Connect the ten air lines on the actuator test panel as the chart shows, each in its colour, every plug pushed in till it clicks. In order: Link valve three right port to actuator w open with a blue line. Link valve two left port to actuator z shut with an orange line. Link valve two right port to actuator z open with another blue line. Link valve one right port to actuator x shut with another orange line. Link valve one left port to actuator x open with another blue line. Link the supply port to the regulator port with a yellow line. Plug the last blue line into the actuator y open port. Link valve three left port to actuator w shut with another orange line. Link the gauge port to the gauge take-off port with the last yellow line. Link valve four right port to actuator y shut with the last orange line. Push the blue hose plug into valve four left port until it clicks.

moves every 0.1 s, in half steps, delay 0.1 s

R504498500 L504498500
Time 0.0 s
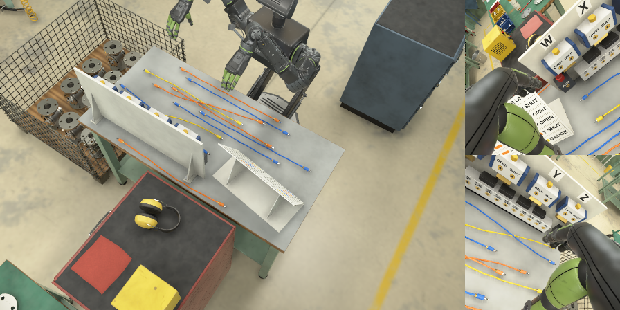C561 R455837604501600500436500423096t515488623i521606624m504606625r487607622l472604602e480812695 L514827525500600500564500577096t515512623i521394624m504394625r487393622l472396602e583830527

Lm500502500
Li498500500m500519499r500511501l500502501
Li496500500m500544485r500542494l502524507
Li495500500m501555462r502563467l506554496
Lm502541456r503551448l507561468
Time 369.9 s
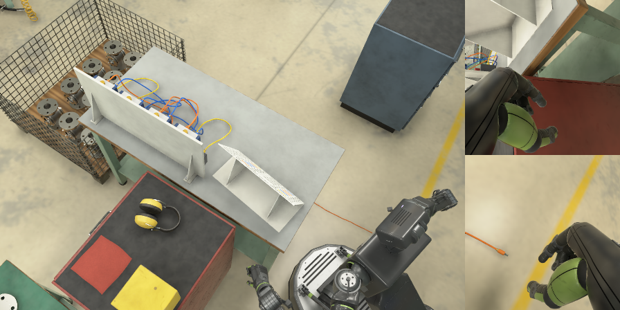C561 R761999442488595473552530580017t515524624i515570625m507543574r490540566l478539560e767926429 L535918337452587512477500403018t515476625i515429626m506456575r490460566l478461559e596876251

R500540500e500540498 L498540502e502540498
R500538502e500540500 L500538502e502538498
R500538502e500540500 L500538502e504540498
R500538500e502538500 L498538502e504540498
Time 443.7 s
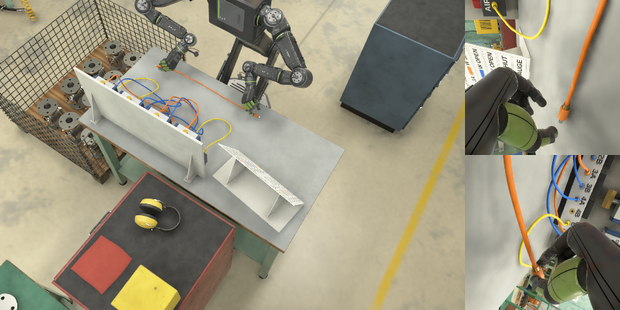C561 R418918617414550511495515401003t515533624i516558626m506545563r490542556l478541551e399864673 L547924551557567452565500576018t515476625i515429626m506456575r490460566l478461559e596862557

L500504500500492500500
L498510498500484500500
L498516498500484500500
L500520498498486500500
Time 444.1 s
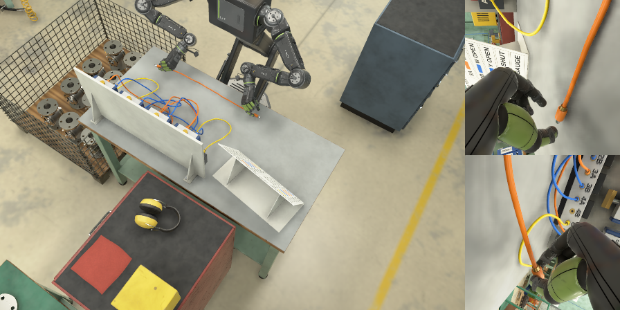C561 R418918617414550511495515401003t515533624i516558626m506545563r490542556l478541551e399864673 L546926551560567457559500581018t515476625i515429626m506456575r490460566l478461559e594864557

L502522500
L500520502500498500500
L500516502
L502512502
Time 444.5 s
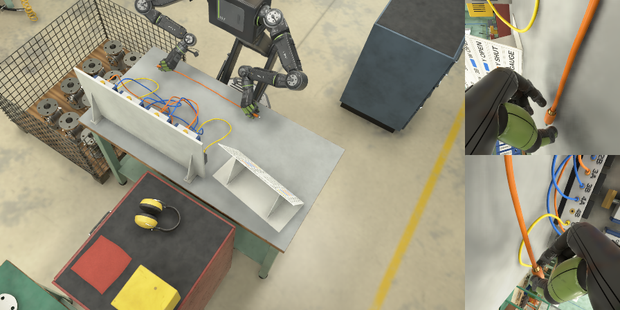C561 R418918617414550511495515401003t515533624i516558626m506545563r490542556l478541551e399864673 L546931551562567459555500584018t515476625i515429626m506456575r490460566l478461559e591867557

hold
Li500501500
Lt501494500i500506500
hold
Lt501494500i501507500
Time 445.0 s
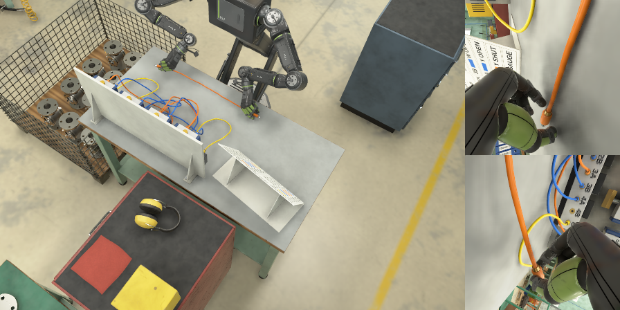C561 R418918617414550511495515401003t515533624i516558626m506545563r490542556l478541551e399864673 L546932551562567459555500584017t514475625i515429626m506456575r490460566l478461559e591868557

Lt501494499i501508499
Lt501494499i501509499
Li501509499
Lt500497500i501507500
